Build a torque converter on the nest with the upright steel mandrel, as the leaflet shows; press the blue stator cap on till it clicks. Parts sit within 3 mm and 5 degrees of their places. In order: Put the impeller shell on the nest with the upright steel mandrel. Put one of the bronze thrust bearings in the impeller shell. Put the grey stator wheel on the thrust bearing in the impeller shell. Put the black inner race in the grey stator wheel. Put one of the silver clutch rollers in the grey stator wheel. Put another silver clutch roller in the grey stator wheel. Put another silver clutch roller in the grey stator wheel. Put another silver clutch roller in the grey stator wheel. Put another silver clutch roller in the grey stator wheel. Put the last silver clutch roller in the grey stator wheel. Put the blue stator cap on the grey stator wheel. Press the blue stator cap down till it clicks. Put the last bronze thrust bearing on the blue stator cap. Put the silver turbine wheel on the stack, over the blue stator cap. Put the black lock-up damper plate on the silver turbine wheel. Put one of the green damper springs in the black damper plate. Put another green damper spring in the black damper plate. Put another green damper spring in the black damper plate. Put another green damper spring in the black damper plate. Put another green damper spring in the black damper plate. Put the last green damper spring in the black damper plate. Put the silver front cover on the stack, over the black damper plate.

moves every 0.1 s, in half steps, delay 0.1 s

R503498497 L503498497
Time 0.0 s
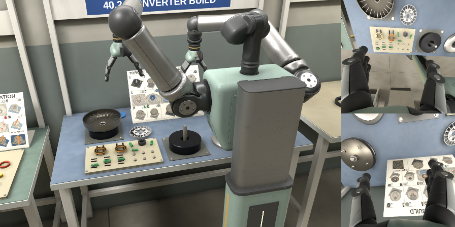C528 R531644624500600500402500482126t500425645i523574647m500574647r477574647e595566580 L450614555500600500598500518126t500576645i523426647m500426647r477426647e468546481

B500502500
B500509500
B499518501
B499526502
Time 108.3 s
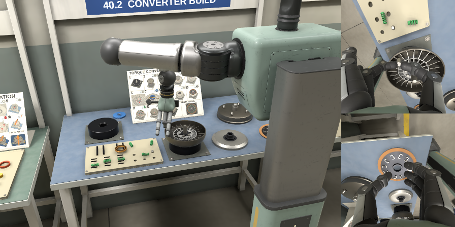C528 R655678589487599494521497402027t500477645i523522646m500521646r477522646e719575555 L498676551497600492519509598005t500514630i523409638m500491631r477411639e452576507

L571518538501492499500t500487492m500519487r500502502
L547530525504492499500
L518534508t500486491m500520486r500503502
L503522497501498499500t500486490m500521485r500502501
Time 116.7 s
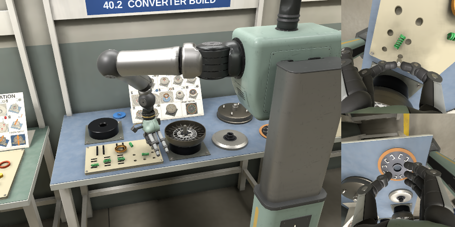C528 R655678589487599494521497402027t500477645i523522646m500521646r477522646e719575555 L477698544506599488447513584006t500514629i523403634m500490630r477402633e449583497

L532406511t500493496i500500499m500510494r500504503
L560432521501500501500i500500499m500511494e504474531
L585460531503500503500t500492495i500502501m500512493r500503502
L599478537
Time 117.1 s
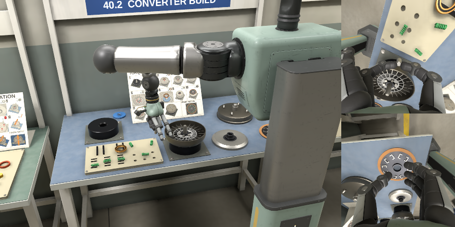C528 R655678589487599495521497402027t500477645i523522646m500521646r477522646e719575555 L484679546506599491446511584005t500514629i523405635m500491631r477406636e449577495

L603490538501500501500t500491495m500513492r500502502
L602494537i500503502m500514492r500502501
L599496534503500500500t500490494i500503502m500515491r500503502e544496592
L594504531
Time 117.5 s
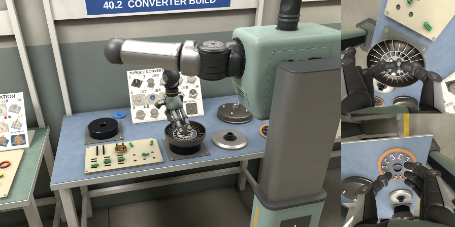C528 R655678589487599494521497402027t500477645i523522646m500521646r477522646e719575555 L506676555504600492446509584005t500514629i523408637m500491631r477408638e455577514

L580514527503500500500t500489493i500502502m500516490r500502501
L550528516
L521534505503500500500t500488492i500502502m500517488r500502501
L503524497
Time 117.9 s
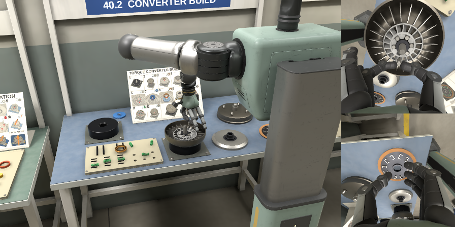C528 R655678589487599494521497402027t500477645i523522646m500521646r477522646e719575555 L523679561503600493446508584005t500514629i523410639m500491631r477411639e464578530

Lt500487491m500519487r500502501
hold
Lt500486491m500520486r500502501
Li500493495r500493496
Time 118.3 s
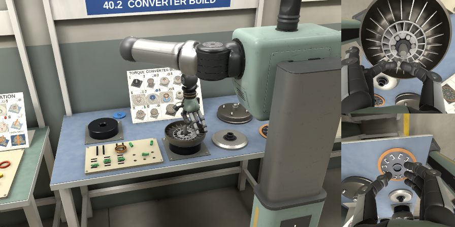C528 R655678589487599494521497402027t500477645i523522646m500521646r477522646e719575555 L523683561503600494446507584005t500514629i523412640m500491631r477413640e464580530

Li500488490r500485489
Li500488490m500521486r500485489
Li500490492r500489491
hold
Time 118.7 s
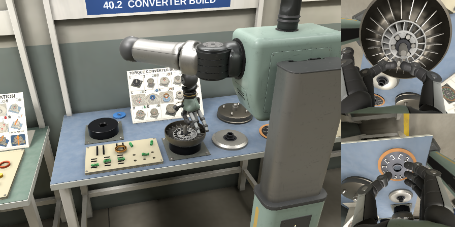C528 R655678589487599494521497402027t500477645i523522646m500521646r477522646e719575555 L523683561503600494446507584005t500513629i523403633m500490631r477402632e464580530

Lr500498498
hold
Lt500486490
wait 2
L500512497
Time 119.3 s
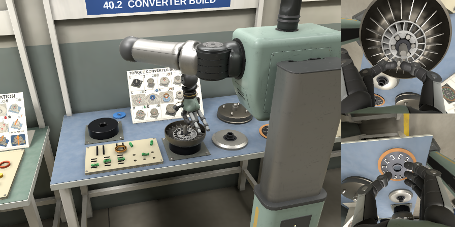C528 R655678589487599494521497402027t500477645i523522646m500521646r477522646e719575555 L523682561504600494446507584005t500514630i523396628m500491631r477397628e464580530

L502526496
L502524496
L497516497
L497512497
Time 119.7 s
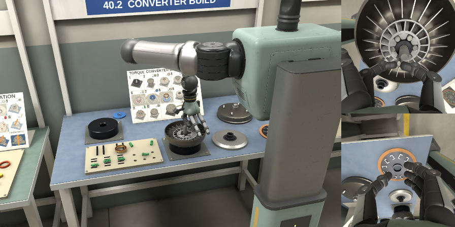C528 R655678589487599494521497402027t500477645i523522646m500521646r477522646e719575555 L523687561503600494446507584005t500514630i523396628m500491631r477397628e465583531

L497512497
L499512496
L499512496
L499508499
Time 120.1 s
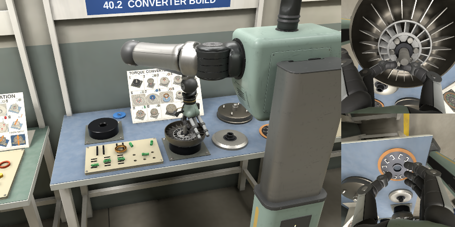C528 R655678589487599494521497402027t500477645i523522646m500521646r477522646e719575555 L523690560504600494446507584005t500514630i523396628m500491631r477397628e465584531

L499502499
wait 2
Lt500489493m500516490
L499496499t500496498m500506497
Lt500501500m500500501
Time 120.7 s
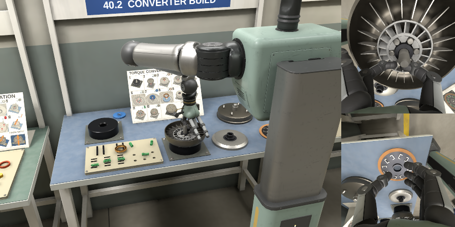C528 R655678589487599494521497402027t500477645i523522646m500521646r477522646e719575555 L523691560504600494446507584005t500514630i523396628m500491631r477397628e465585531

L500492497m500499500
L500466497t500501500e499474501
L500440500t500502500m500497500e497460500
L501436499t500505500m500494500r500500501e496466498
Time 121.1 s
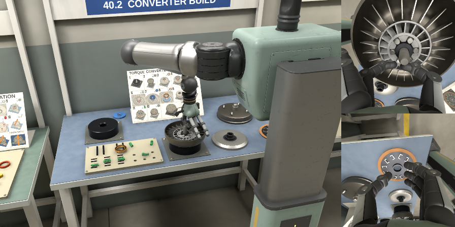C528 R655678589487599494521497402027t500477645i523522646m500521646r477522646e719575555 L523687560504600494446507584006t500514630i523396628m500490631r477397628e465582531

L500446497t500507499m500492499
L497472497t500505499i500501501r500501501
L499490499
Lt500501500
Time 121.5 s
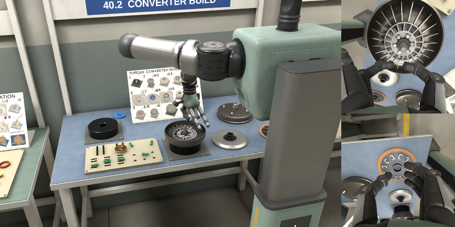C528 R655678589487599494521497402027t500477645i523522646m500521646r477522646e719575555 L523677560504600494446507584019t500520629i523397629m500483631r477397629e463577529

hold
Lt500500501
Lt500506507i500504503m500493506r500504503
Lt500522516i500512509m500477515r500513510
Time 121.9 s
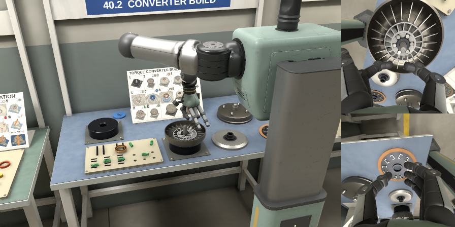C528 R655678589487599494521497402027t500477645i523522646m500521646r477522646e719575555 L523677560504600494446507584021t500521629i523398629m500482631r477398629e463577529

Lt500540517i500519513m500457517r500522515
Lt500545510i500523513m500453509r500524514
Lt500536502i500518509
Lt500522498m500484498
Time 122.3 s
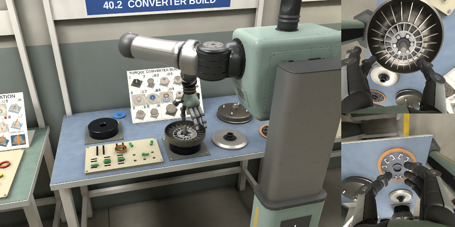C528 R655678589487599494521497402027t500477645i523522646m500521646r477522646e719575555 L523677560503600494446507584107t500560648i523419644m500435649r477420644e463577529

hold
Lt500503499
hold
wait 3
B500503496
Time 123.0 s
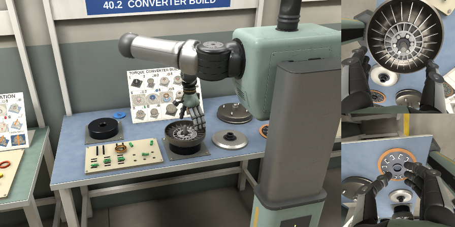C528 R655678589487599494521497402027t500477645i523522646m500521646r477522646e719575555 L523677560503600494446507584126t500575645i523426646m500426647r477425646e463577529

B501510486
B503521471
B505532456
B506541445
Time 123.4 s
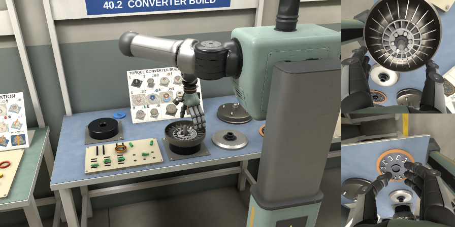C528 R657678586486599495517497401027t500477645i523522646m500521646r477522646e718575549 L523676563503600494450507586126t500575645i523426646m500426647r477425646e462577535

B507547436
B509551430
B509552429
B508548433
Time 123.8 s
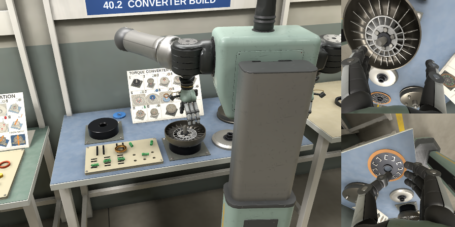C528 R655678570486599498495497400027t500477645i523522646m500521646r477522646e707575518 L520677576502600493469507595126t500575645i523426646m500426647r477425646e454577566

B507543439
B506537448
B505529460
B503519474
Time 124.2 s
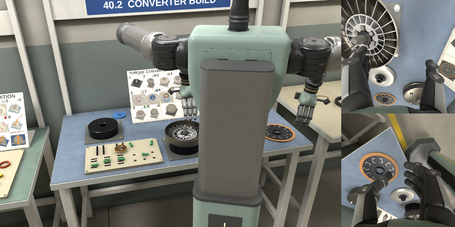C528 R653678559486599500480497402027t500477645i523522646m500521646r477522646e698575502 L521677587501600493485507599126t500575645i523426646m500426647r477425646e454577583

B501508489
hold
hold
hold
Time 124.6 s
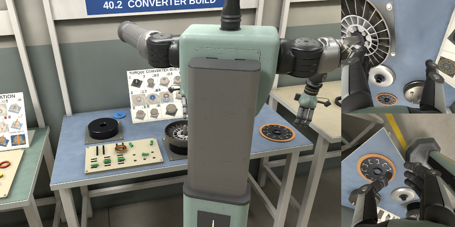C528 R652678556486599501475497403027t500477645i523522646m500521646r477522646e694575496 L521677590500600493490507599126t500575645i523426646m500426647r477425646e454577589

hold
hold
L459500502t500499500i500503501m500502500r500502501
L422500507t500495500i500506501m500505500r500506501
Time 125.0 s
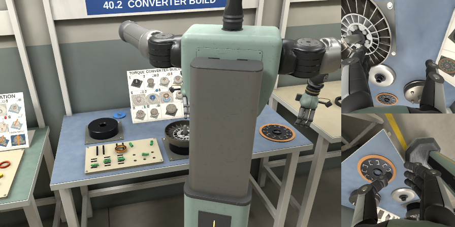C528 R653678556486599501475497403027t500477645i523522646m500521646r477522646e694575497 L521677590500600493490507599126t500575645i523426646m500426647r477425646e452577588

L400498510t500492499i500509500m500508499r500509500
L395498510503500500500t500490500i500511500m500510500r500511500
L392500510t500491499i500510499m500510499r500510499
L395502510t500492500i500510500m500510500r500510500
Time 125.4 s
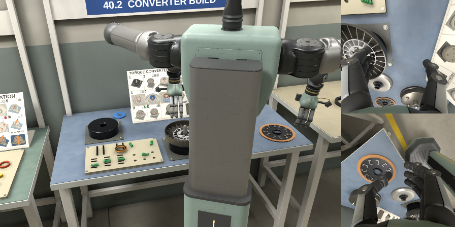C528 R652678556486599501475497403027t500477645i523522646m500521646r477522646e694575496 L502677592501600494490506599114t500567645i523436647m500435647r477435647e437577578

L395500512501498501500t500493500i500504500m500510500r500510500e436498431
L396500511t500494500i500505500m500505500r500504500e445498434
L395500510t500493499i500505500m500504500r500504500e453502431
L393500508t500497500i500505500m500504500r500503500
